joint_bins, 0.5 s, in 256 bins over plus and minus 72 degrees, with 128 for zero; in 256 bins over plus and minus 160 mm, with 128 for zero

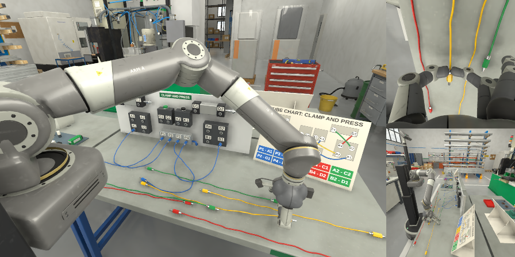R joints 36 77 -47 79 -97 -61 102, 335 -575 815, 3 -1 -100, 99 -13 3, 2, tips 0 -15 158, 30 116 164, 0 11 160, -30 117 163. Torso joints 875. Base. Camera -166 -378 1392, 87 19 -45, 21 -98 -2

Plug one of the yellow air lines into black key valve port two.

108 111 127 152 124 132 113 0 128 130 127 128 123 131 128 125 127 128 123 131 128 128 128 128
